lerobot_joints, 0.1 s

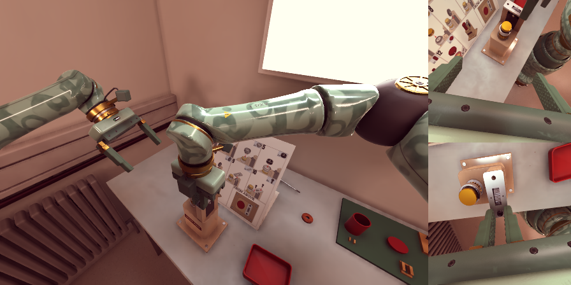R joints 114 5 -100 99 -105 95 -85, 404 46 191, 0 0 -100, -53 -85 0, 15. L joints 95 52 -76 86 160 -107 -36, 505 209 261, -19 -62 -76, -96 29 0, 110. Torso joints 293. Base. Camera 172 3 544, 81 3 -59, 3 -100 0
{"right_j1.pos": 114.0, "right_j2.pos": 4.8, "right_j3.pos": -100.3, "right_j4.pos": 98.8, "right_j5.pos": -105.1, "right_j6.pos": 94.5, "right_j7.pos": -85.0, "right_grip.pos": 14, "left_j1.pos": 95.3, "left_j2.pos": 51.8, "left_j3.pos": -75.6, "left_j4.pos": 85.9, "left_j5.pos": 159.5, "left_j6.pos": -107.0, "left_j7.pos": -36.3, "left_grip.pos": 100, "t1.pos": 292.9, "forward.pos": 0.0, "left.pos": 0.0, "turn_left.pos": 0.0}

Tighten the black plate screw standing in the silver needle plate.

{"right_j1.pos": 115.5, "right_j2.pos": 4.6, "right_j3.pos": -101.6, "right_j4.pos": 98.8, "right_j5.pos": -102.9, "right_j6.pos": 92.7, "right_j7.pos": -112.1, "right_grip.pos": 14, "left_j1.pos": 95.4, "left_j2.pos": 51.9, "left_j3.pos": -75.6, "left_j4.pos": 85.9, "left_j5.pos": 159.6, "left_j6.pos": -107.1, "left_j7.pos": -36.2, "left_grip.pos": 100, "t1.pos": 292.3, "forward.pos": 0.0, "left.pos": 0.0, "turn_left.pos": 0.0}
